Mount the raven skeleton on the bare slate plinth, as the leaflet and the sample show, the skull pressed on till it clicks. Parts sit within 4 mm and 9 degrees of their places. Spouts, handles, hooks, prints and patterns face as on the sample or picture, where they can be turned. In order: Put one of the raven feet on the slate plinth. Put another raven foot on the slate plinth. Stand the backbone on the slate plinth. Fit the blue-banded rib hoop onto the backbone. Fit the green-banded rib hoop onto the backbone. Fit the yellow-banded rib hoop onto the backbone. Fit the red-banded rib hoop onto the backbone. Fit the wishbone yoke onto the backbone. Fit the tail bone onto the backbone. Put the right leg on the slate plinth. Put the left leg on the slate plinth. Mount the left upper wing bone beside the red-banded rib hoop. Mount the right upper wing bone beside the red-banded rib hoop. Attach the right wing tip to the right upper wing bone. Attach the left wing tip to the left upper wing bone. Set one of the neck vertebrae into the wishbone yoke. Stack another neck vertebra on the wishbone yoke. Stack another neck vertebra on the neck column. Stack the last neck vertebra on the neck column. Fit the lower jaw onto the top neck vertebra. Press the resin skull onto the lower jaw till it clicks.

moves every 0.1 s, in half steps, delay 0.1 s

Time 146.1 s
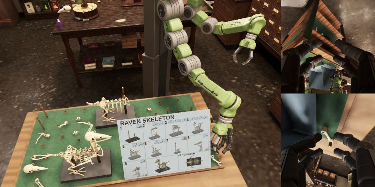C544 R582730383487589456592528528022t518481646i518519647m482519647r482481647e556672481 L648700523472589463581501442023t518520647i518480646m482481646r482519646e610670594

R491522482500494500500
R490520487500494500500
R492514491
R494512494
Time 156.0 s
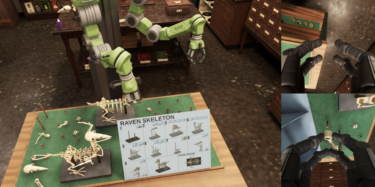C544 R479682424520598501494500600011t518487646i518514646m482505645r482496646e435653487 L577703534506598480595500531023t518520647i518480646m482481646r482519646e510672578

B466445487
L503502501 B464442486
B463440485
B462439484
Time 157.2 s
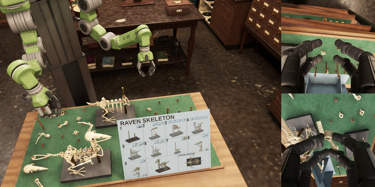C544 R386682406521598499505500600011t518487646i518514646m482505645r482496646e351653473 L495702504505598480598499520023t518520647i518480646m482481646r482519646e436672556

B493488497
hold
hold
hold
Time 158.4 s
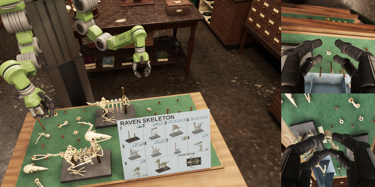C544 R380682406521598498506500600011t518487646i518514646m482505645r482496646e343653473 L490702503504598480598500520023t518520647i518480646m482481646r482519646e429672555

R499512503499488498500
R497522502500478496500
R498532501499470494500
R501538502497466492500
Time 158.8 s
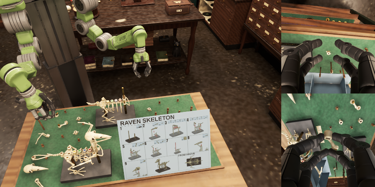C544 R380686406522597501495500600011t518487646i518514646m482505645r482496646e342654473 L491702503504598480598500520023t518520647i518480646m482481646r482519646e429672555

R504540502497462492500
R503540501497462492500
R501540502499462494500
R501542502499462494500
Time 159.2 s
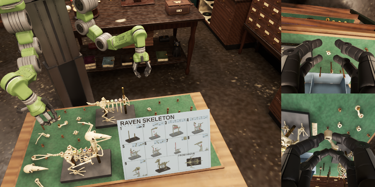C544 R381694406526596506469502595011t518487646i518514646m482505645r482496646e342657472 L491702503504598480598500520023t518520647i518480646m482481646r482519646e429672555

R501540502497460492500
R501540502497460492500
R502542503497462492500
R503540501497462492500t500517492i499471484
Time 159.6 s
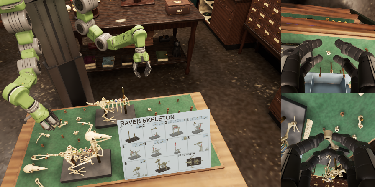C544 R382703406528595513444505583011t518487646i518514646m482505645r482496646e341659470 L490702503504598480598500520023t518520647i518480646m482481646r482519646e429672555

R503540501497462492500
R503540501499462494500
R502542503499462494500
R503540501497462492500
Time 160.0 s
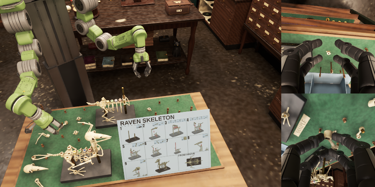C544 R383711406529594520424509565011t518487646i518514646m482505645r482496646e342661468 L491702503504598480598500520023t518520647i518480646m482481646r482519646e429672555

R503540501497462492500
R503540501497462492500
R504540502497462492500
R502538503499464494500
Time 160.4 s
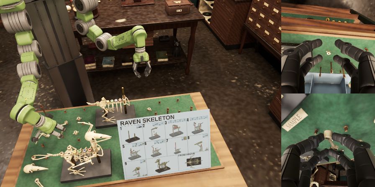C544 R384720406527592527410514542011t518487646i518514646m482505645r482496646e343661464 L490702503504598480598500520023t518520647i518480646m482481646r482519646e429672555

R501538502499466494500
R501544502497474495500
R501550502498484497500
R501550502499492498500
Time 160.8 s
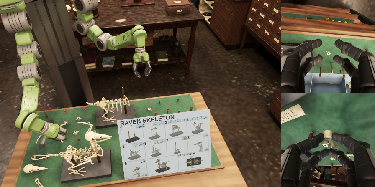C544 R384729406524592532404518521011t518487646i518514646m482505645r482496646e345661460 L491702503504598480598500520023t518520647i518480646m482481646r482519646e429672555

R498546501
R499534503
R499522503
R498508501
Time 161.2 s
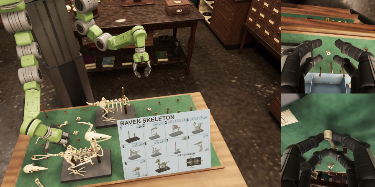C544 R384738407524591533404518519011t518487646i518514646m482505645r482496646e346664458 L490702503504598480598500520023t518520647i518480646m482481646r482519646e429672555

hold
R498498501
hold
Rt500513494i499478489m500480489r500521488
Rt500504498i500492497m500493497r500507497
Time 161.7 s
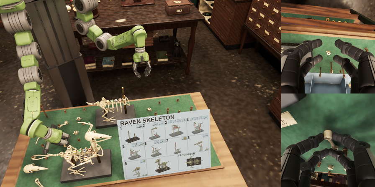C544 R384739406524592532404519519011t518487646i518514646m482506646r482495646e346665458 L490702503504598480598500520023t518520647i518480646m482481646r482519646e429672555

R499498503t500499500i500501500m500501500r500499500
Rt500499500m500501500r500499500
Rt500499500i500502500m500501500r500499500
Rt500498500i500502500m500502500r500498500
Rt500495500i500505500m500506500r500494500
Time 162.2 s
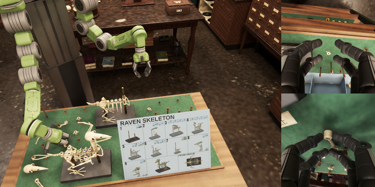C544 R384739406524592532404519519016t518484646i518516646m482508646r482493646e346665458 L490702503504598480598500520023t518520647i518480646m482481646r482519646e429672555

Rm500510500r500489500
Rt500498500i500502500r500490500
Rt500501500i500499500
hold
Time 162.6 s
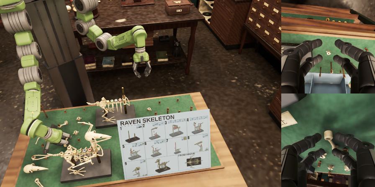C544 R384739406524592532404519519024t518480646i518520646m482517646r482483646e346665458 L490702503504598480598500520023t518520647i518480646m482481646r482519646e429672555

R498492501
R497484499m500501500r500499500
R497474499
R498468501t500499500i500501500m500502500r500498500
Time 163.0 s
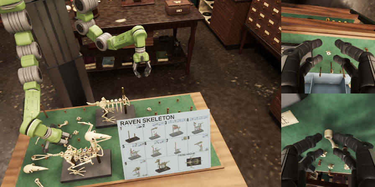C544 R384737406524592532404519519021t518481646i518519646m482518646r482481646e346664458 L490702503504598480598500520023t518520647i518480646m482481646r482519646e429672555

R499468503499506503500
R499476503500512504500
R499486503500520507500
R499494503499528510500
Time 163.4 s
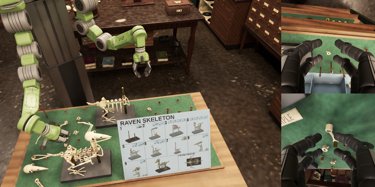C544 R384731406524592531405517525023t518481646i518519646m482520646r482480646e345663460 L490702503504598480598500520023t518520647i518480646m482481646r482519646e429672555

R501496502498534513500
R501494502498536513500
R501494502498536513500
R501496502497536511500
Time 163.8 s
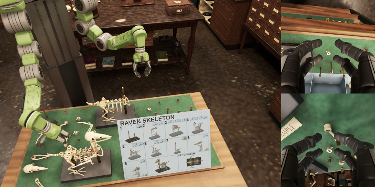C544 R384731406523594524412509547023t518480646i518520646m482520646r482480646e345665463 L490702503504598480598500520023t518520647i518480646m482481646r482519646e429672555

R501496502497536511500
R501496502498536508500
R501496502498538508500
R500494500498538508500e500504514
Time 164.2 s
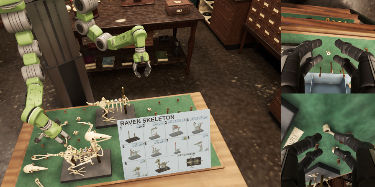C544 R385730405521596517426504568023t518480646i518520646m482520646r482480646e345668467 L491702503504598480598500520023t518520647i518480646m482481646r482519646e429672555

R500496500498538508500
R501496502497538507500
R502496503497536507500
R501494502497536507500
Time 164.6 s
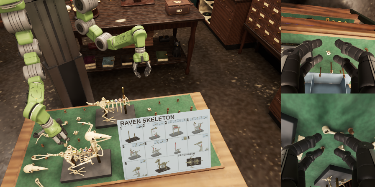C544 R385730405519598510447502585023t518480646i518520646m482520646r482480646e344669471 L491702503504598480598500520023t518520647i518480646m482481646r482519646e429672555

R500496500496538505500
R500496500496538505500
R500496500496538505500
R500498500495538503500
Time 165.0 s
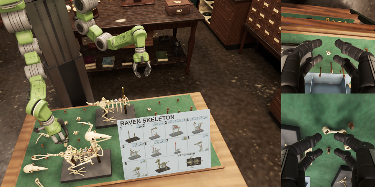C544 R385729405517599502471503596023t518480646i518520646m482520646r482480646e344672474 L491702503504598480598500520023t518520647i518480646m482481646r482519646e429672555

R498500501497538502500
R498500501497538502500
R501498497496538500500
R501502497494538499500
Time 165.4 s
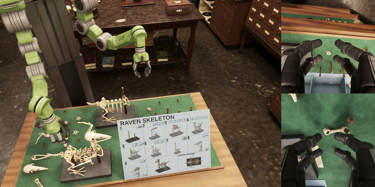C544 R385729404515599495498505600023t518480646i518520646m482520646r482480646e344674477 L491702503504598480598500520023t518520647i518480646m482481646r482519646e429672555

R499504498494538499500
R497504499494538499500
R499502498494538499500
R499504498494538499500
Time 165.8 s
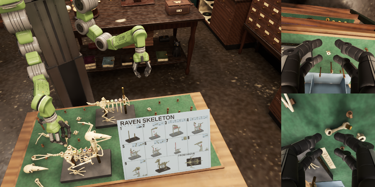C544 R385730403514598487525509596023t518480646i518520646m482520646r482480646e343676480 L491702503504598480598500520023t518520647i518480646m482481646r482519646e429672555

R499504498493538497500
R498504497495538496500
R498504497494538494500
R498504497494538494500
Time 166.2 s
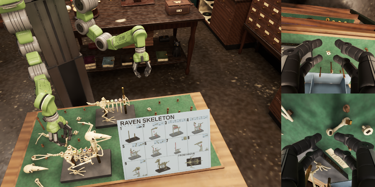C544 R385731402511597481550511586023t518480646i518520646m482520646r482480646e343678482 L491702503504598480598500520023t518520647i518480646m482481646r482519646e429672555

R499504498492538495500
R498504497492538495500
R499504498493536493500
R498504497492536491500
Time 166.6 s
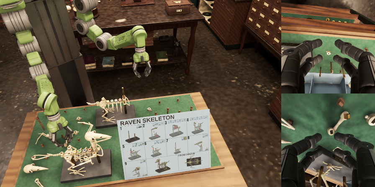C544 R385732401509596473572513569023t518480646i518520646m482520646r482480646e343680485 L491702503504598480598500520023t518520647i518480646m482481646r482519646e429672555

R499504498492536491500
R498504497492538491500
R498504497492536491500
R499504498494532490500
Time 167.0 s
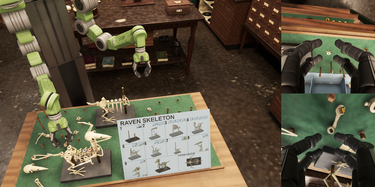C544 R385733400507594466588511547023t518480646i518520646m482520646r482480646e342682487 L491702503504598480598500520023t518520647i518480646m482481646r482519646e429672555

R499502498496524493500
R499500498497516495500
hold
hold
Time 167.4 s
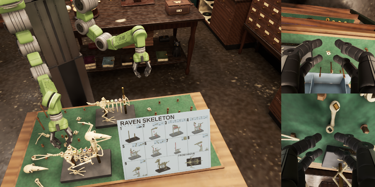C544 R385733399506592462594508533023t518480646i518520646m482520646r482480646e342684488 L491702503504598480598500520023t518520647i518480646m482481646r482519646e429672555

hold
hold
hold
R497500502
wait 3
R499502503499504498500
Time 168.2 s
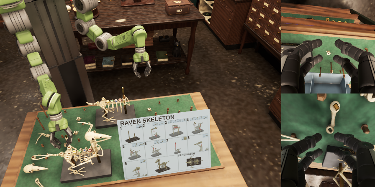C544 R385733399506592462594508533023t518480646i518520646m482520646r482480646e341684489 L491702503504598480598500520023t518520647i518480646m482481646r482519646e429672555

R499506503499508498500
R499510506499510498500
R500514504499508498500
R499518503
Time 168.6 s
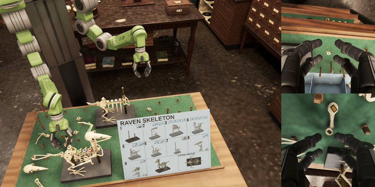C544 R385735400505592461596507528023t518480646i518520646m482520646r482480646e341684489 L491702503504598480598500520023t518520647i518480646m482481646r482519646e429672555

R499518503501502497500
R498512501
R498506501
hold
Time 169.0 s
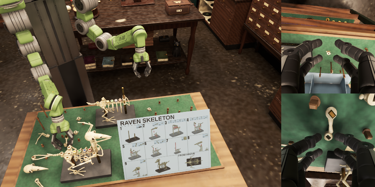C544 R385738400505592462596506526023t518480646i518520646m482520646r482480646e341685489 L491702503504598480598500520023t518520647i518480646m482481646r482519646e429672555

Rt500502500i500498500m500498500r500502500
Rt500504500i500496500m500496500r500504500
Rr500504500
Rt500504500i500496500m500496500r500504500
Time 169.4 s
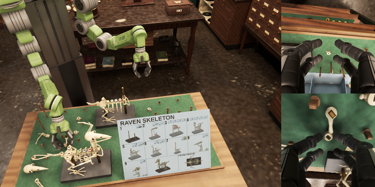C544 R385738400505592462596506526018t518483646i518517646m482518646r482482646e341685489 L491702503504598480598500520023t518520647i518480646m482481646r482519646e429672555

Rt500504500i500496500m500496500r500504500
Ri500496500m500496500r500504500
Rt500499500i500501500m500496500r500504500
Rm500496500r500505500
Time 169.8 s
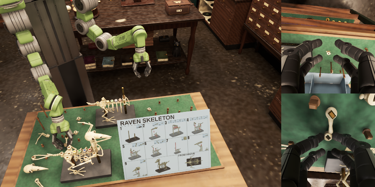C544 R385738400505592462596506526014t518486647i518515647m482513646r482486646e341685489 L491702503504598480598500520023t518520647i518480646m482481646r482519646e429672555

Rm500496500
Rm500496500r500505500
Rm500496500r500505500
Rm500496500r500505500
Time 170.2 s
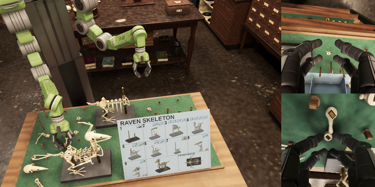C544 R385738400505592462596506526016t518484646i518516647m482509646r482492647e341685489 L491702503504598480598500520023t518520647i518480646m482481646r482519646e429672555

Rm500498500r500502500
Rt500508497i500488496m500490495r500510495
Rt500502500i500498500m500497500r500503500
Rt500501500i500498500m500497499r500504499
